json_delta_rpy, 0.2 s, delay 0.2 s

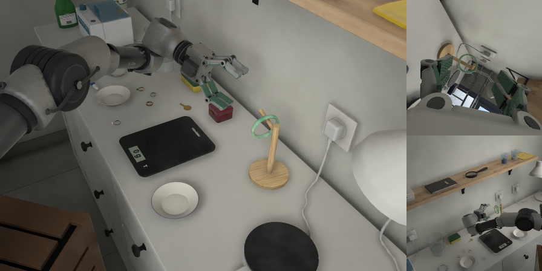R 601 620 971, 88 -38 -28, 31 2 95, 92. Camera 739 -174 1500, -20 74 -65, 96 26 0

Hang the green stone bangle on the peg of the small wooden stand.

{"done": true}
